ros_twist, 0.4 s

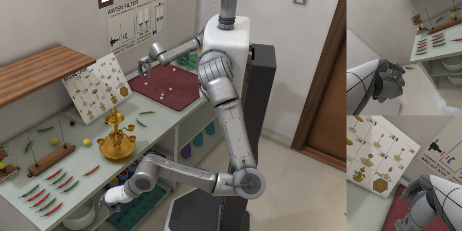R 523 -462 180, -2 -1 -100, 84 -54 -1, 45, tips 14 20 134, 26 82 135, 7 81 135, -11 43 71. L 344 562 204, 0 0 -100, -99 -17 0, 0, tips 27 -85 102, 31 -119 131, 6 -43 70, -11 -41 64. Base. Camera 26 1246 1189, 14 -79 -60, -98 -20 2

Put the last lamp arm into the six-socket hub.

right_twist: {linear: {x: 0.056, y: -0.257, z: -0.031}, angular: {x: 0.03, y: -0.02, z: -0.18}}
right_gripper: {position: 0.046}
right_thumb: {thumb_x: 0.000, thumb_y: 0.000, thumb_z: 0.000}
right_index: {index_x: 0.000, index_y: 0.000, index_z: 0.000}
right_middle: {middle_x: 0.000, middle_y: 0.000, middle_z: 0.000}
right_ring: {ring_x: 0.000, ring_y: 0.000, ring_z: 0.000}
left_twist: {linear: {x: 0.000, y: -0.001, z: 0.001}, angular: {x: 0.00, y: 0.00, z: 0.00}}
left_gripper: {position: 0.000}
left_thumb: {thumb_x: 0.000, thumb_y: 0.000, thumb_z: 0.000}
left_index: {index_x: 0.000, index_y: 0.000, index_z: 0.000}
left_middle: {middle_x: 0.000, middle_y: 0.000, middle_z: 0.000}
left_ring: {ring_x: 0.000, ring_y: 0.000, ring_z: 0.000}
cmd_vel: {linear: {x: 0.000, y: 0.000}, angular: {z: 0.000}}
